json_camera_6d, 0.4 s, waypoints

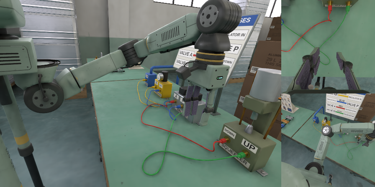R 160 60 410, -4 92 38, 36 37 -86, 45. Base. Camera 382, 4 -92 -38
{"arm": {"position": [0.160, 0.060, 0.410], "rotation": [0.931, -0.099, 0.352, 0.363, 0.369, -0.856], "gripper": 0.045}, "base": [0.000, 0.000, 0.000]}

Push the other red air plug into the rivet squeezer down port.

{"done": true}
